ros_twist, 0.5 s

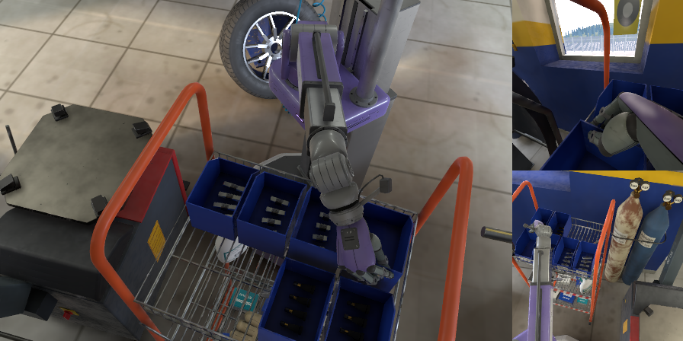R 353 682 1230, -47 44 -77, 68 73 0, 0, tips 17 42 122, 25 55 121, 4 53 123, -12 51 119, -28 53 107. Camera 733 822 2047, -29 -48 -83, -86 51 0

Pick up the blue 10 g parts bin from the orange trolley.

twist: {linear: {x: 0.011, y: 0.008, z: 0.145}, angular: {x: -0.07, y: 0.04, z: 0.08}}
gripper: {position: 0.000}
thumb: {thumb_x: 0.000, thumb_y: 0.000, thumb_z: 0.000}
index: {index_x: 0.000, index_y: -0.003, index_z: -0.002}
middle: {middle_x: 0.000, middle_y: 0.000, middle_z: 0.000}
ring: {ring_x: 0.000, ring_y: 0.000, ring_z: 0.000}
little: {little_x: 0.000, little_y: 0.000, little_z: 0.000}
